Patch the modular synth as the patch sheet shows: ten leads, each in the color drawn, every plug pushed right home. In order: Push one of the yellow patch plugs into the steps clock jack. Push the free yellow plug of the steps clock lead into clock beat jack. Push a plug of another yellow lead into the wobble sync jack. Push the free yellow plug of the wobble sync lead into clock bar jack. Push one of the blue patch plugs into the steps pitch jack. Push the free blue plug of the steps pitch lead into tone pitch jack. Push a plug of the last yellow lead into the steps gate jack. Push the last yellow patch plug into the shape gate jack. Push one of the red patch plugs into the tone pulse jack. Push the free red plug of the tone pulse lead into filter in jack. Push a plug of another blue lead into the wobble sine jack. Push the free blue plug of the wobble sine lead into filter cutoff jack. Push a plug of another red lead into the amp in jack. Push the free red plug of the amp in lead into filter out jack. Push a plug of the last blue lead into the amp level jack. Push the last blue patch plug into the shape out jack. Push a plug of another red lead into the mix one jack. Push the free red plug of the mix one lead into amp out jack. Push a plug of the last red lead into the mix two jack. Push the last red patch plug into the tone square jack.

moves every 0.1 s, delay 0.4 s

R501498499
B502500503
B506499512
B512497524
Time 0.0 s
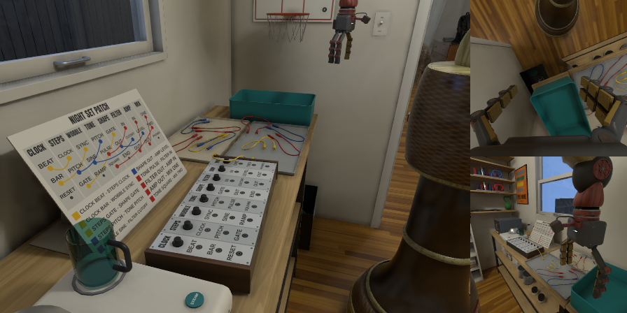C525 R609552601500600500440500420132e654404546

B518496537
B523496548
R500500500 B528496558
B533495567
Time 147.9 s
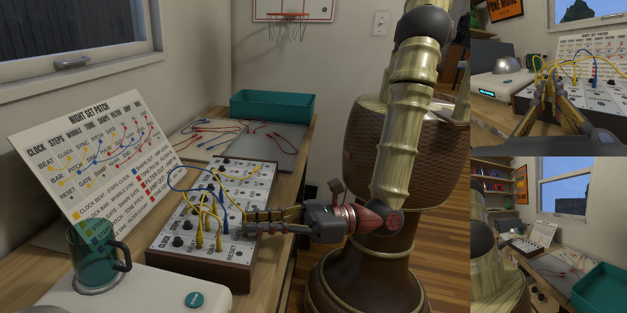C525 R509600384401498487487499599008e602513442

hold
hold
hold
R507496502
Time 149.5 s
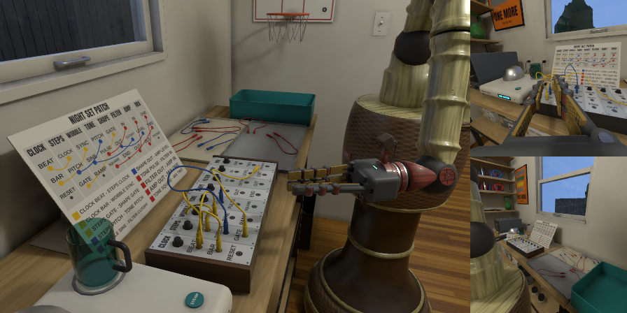C525 R532574390400504493493508599024e619484451

R496478527462531496500
R495485531463532498500
R495490532463532500500
R495495533464534502500
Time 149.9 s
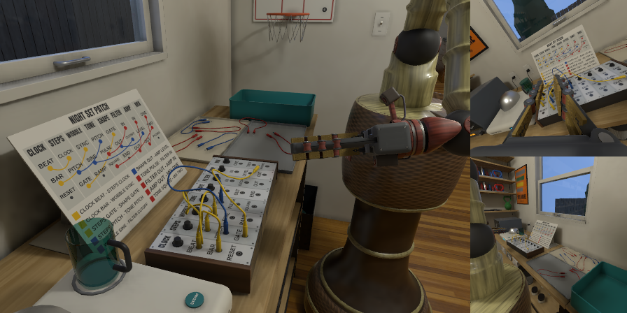C525 R533561394404520519526549583024e621475454

R494498533465535504500
R494500533466536505500
R494500533468537507500
R494500533469538508500
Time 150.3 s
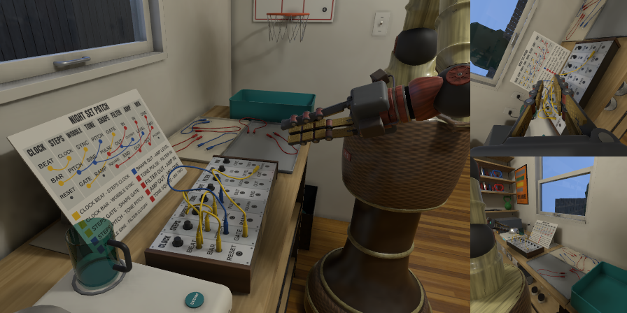C525 R530556408421542545555580522024e617469459

R495501533471538508500
R495500532472539509500
R495500532473541509500
R494500532475542510500
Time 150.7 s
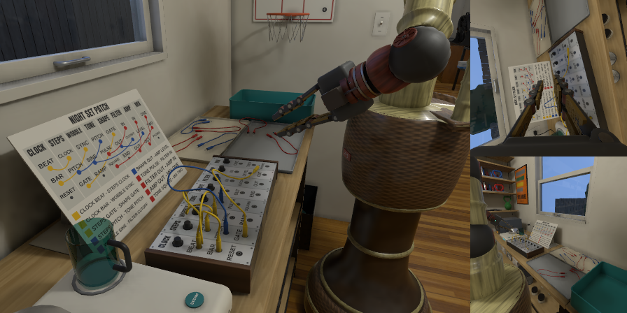C525 R527557419441558556546581464024e612467463

R494500532476542510500
R495501531478543510500
R495500531478543510500
R495502531480544509500
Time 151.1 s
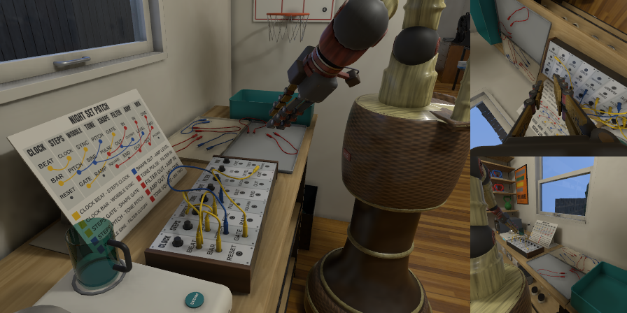C525 R524558434468578555496556417024e605463473

R494502531481545509500
R494507530482546508500
R495511528482546508500
R496516524483546507500
